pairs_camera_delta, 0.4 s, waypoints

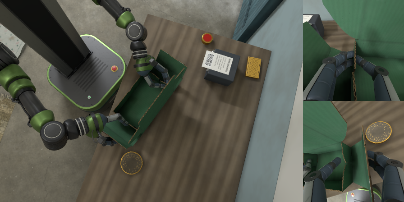R -123 116 830, 64 29 72, -56 81 17, 60, tips 0 -39 145, 12 38 147, -12 38 146. L 56 -73 914, 71 64 31, -62 77 -16, 0, tips 0 9 144, 12 -5 146, -12 -5 146. Base. Camera 929, -1 -21 -98

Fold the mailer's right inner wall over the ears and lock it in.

R: position x=+37 y=-51 z=-13 rotation rx=-9.0 ry=-6.1 rz=+1.4 grip=-1 thumb thumb_x=+0 thumb_y=+0 thumb_z=+0 index index_x=+0 index_y=-1 index_z=+0 middle middle_x=+0 middle_y=-1 middle_z=+0 | L: position x=-1 y=+3 z=+6 rotation rx=-1.1 ry=+1.6 rz=-0.8 thumb thumb_x=+0 thumb_y=-19 thumb_z=-10 index index_x=+0 index_y=+15 index_z=-7 middle middle_x=+0 middle_y=+15 middle_z=-7 | base forward=+0 left=+0 turn_left=+0.0
